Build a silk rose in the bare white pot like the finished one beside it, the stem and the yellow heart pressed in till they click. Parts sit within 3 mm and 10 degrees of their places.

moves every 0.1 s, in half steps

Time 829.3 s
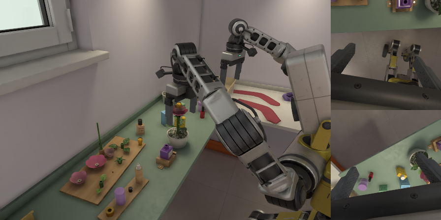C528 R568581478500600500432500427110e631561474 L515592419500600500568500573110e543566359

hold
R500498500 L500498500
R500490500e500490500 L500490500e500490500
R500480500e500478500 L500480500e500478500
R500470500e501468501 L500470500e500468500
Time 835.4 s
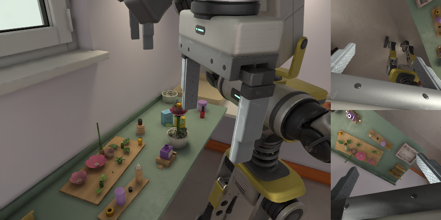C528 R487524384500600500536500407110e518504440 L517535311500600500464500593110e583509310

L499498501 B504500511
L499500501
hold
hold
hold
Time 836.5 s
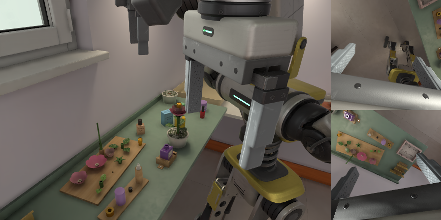C528 R485527385498600500525500403110e516502443 L518535309500600500462500593110e584509310

R475544534498558509500e493494556
R475546534498560509500e483502555
R476546532498560509500e479506551
R475546534498560509500e481508545
R475546534498560509500e481510542
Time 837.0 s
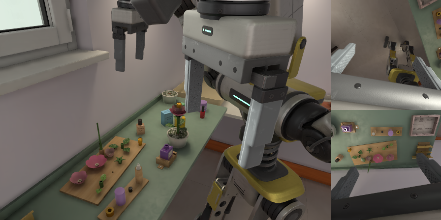C528 R478540394490599501470498405110e512503457 L518535310500600500462500593110e584509310

R475546534495560509500e478514542
R475546534493560507500e474520544
R474546535492560509500e474522544
R475546534491558510500e477524544
R476546532491558510500e484520539
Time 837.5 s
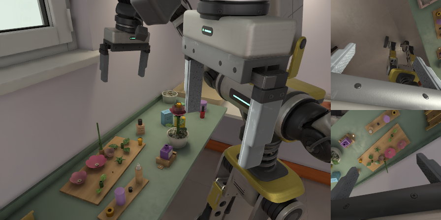C528 R471552403482598502424487436110e505508469 L518535310500600500462500593110e584509310

R475546534491560510500e485520535
R474546535491560510500e481526534
R476546535489558509500e482526532
R475546534489558509500e489520530
R475546534488558511500e486524530
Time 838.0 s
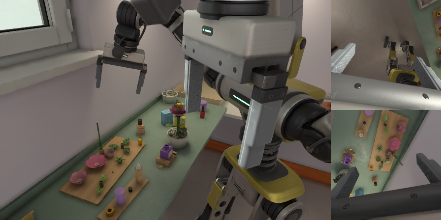C528 R464565413475597504404475487110e501514479 L518535310500600500462500593110e584509310

R476546532485558511500e489524533
R475546534482558511500e488528535
R475546534484558512500e488532535
R475546534484558512500e490530529
R475546534482556511500e489534530
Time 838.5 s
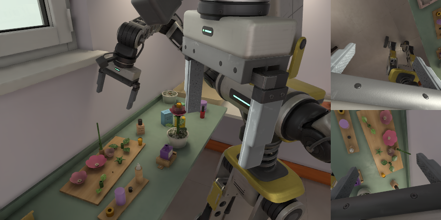C528 R457578422467594505415468542110e498522487 L518535310500600500462500592110e584509310

R476546535482556511500e490532529
R476546535481556512500e489536528
R475546534481556512500e487542529
R475546534478556512500e489548530
R475546534475554513500e493548532
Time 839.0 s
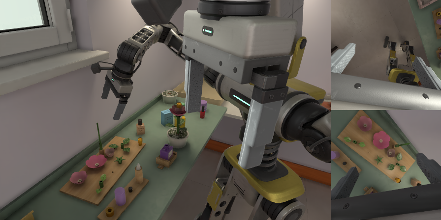C528 R450591431460591507453473584110e494533495 L518535310500600500462500593110e584509310

R475544534475554513500e497540530
R475544534477554514500e498536523
R476546532477554514500e497546524
R478546534477552511500
R480538531479546511500
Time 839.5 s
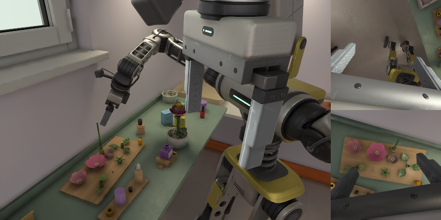C528 R443603440453588508503492600110e494545503 L518535310500600500462500592110e584509310

R484528523485536508500
R492516512492518506500
R497504503497506503500
R500500500
hold
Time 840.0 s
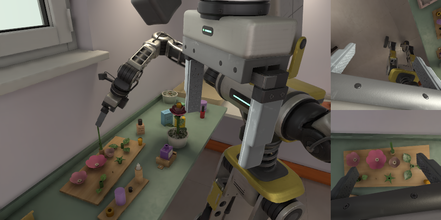C528 R441607443451586510520500598110e494547504 L518535310500600500462500593110e584509310

R500502500
R495514503
R489530509
R484550515e495530503
R478566518e495534506
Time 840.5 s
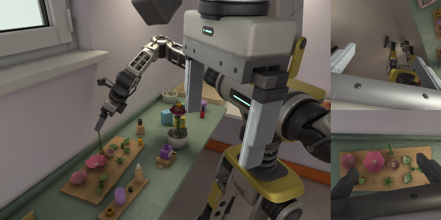C528 R438615446451587510520500598110e493551505 L518535310500600500462500592110e584509310

R477570520e495530503
R478562518
R484548515
R489530509
R495514503
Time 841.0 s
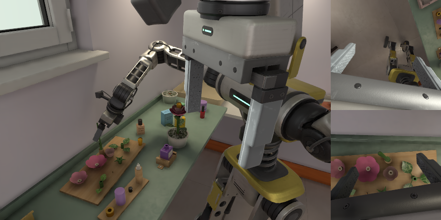C528 R434629449451587510520500598110e492557504 L518535310500600500462500593110e584509310

hold
hold
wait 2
R490510502500500500460
R480524504500500500460
R478532507501500499460
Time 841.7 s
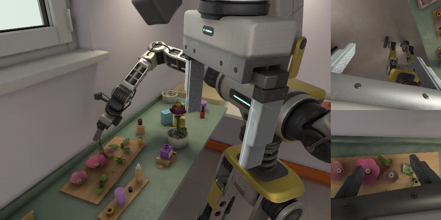C528 R432631450451586510520500598071e491558503 L518535310500600500462500593110e584509310

R480536504500498500460
R489534503500500500460
R496530502500500500487
R500524500
R501520499e500516503
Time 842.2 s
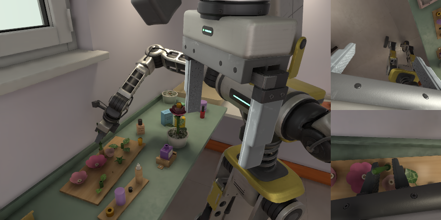C528 R429640450451587510519500598024e489561501 L518535310500600500462500593110e584509310

R500512500
hold
R500498500
hold
hold
hold
R500500500500500500476
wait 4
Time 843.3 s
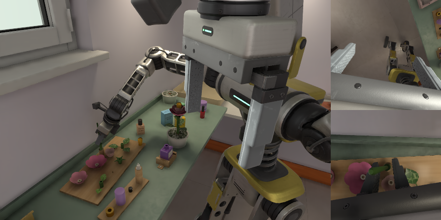C528 R429641450451587510519500598024e489562501 L518535310500600500462500593110e584509310

hold
hold
hold
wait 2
R500478500
R501456501
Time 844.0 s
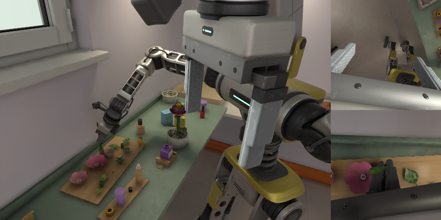C528 R429639450451587510519500598004e489562502 L518535310500600500462500593110e584509310

R506436505
R514428515500502500500
R536442538500506500500
R560466562500510500500
R572480575500512500500
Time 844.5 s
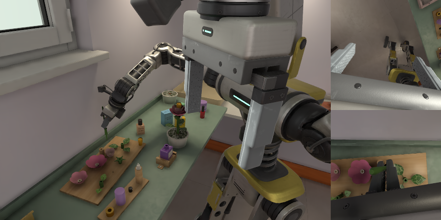C528 R436624458451586511523500597004e499560513 L518535309500600500462500593110e584509310

R574484580501512499500
R575486581501512499500
R578488581501514499500
R575488584500514500500
R573488587500514500500e619558535
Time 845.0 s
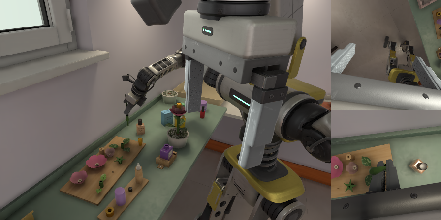C528 R457620480453587517534500594004e525570529 L518535310500600500462500593110e584509310

R568490588500514500500e621562520
R567494590501514499500e618554506
R564498593501516499500e619544497
R563502594500516500500e618536485
R562502596500516500500e608528476
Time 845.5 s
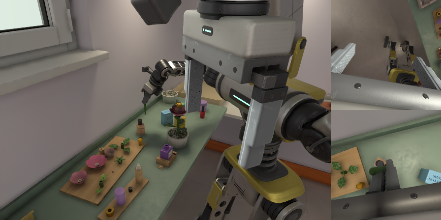C528 R475619506456587523547500588004e559584531 L518535310500600500462500593110e584509310

R558502597501514499500e598522472
R553504599501514499500e583514470
R551504599500516500500e575508471
R551502599501516501500e559508470
R548504597500514500500e554472482
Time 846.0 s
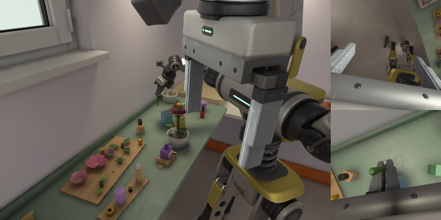C528 R489619533460587529559500581004e582588523 L518535310500600500462500593110e584509310

R537504579500512500500e547404499
R526502558503508500500e529358507
R521500548503508500500e506338503
R522502547500508500500e486348495
R526502564499508501500e472370489
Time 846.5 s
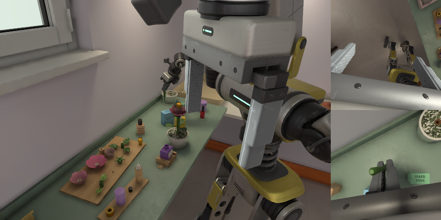C528 R497620550463587533566499575004e587554523 L518535310500600500462500593110e584509310

R533502589499510501500e480422490
R538502604500510500500
R537504606501510499500
R534506603503510500500
R532506596501510501500
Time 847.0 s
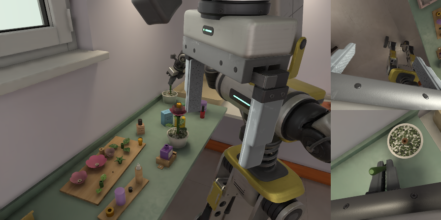C528 R506621577466587536572500569004e583547523 L518535310500600500462500593110e584509310

R525504577500508500500
R517502553500506500500
R510502528
R505500510
hold
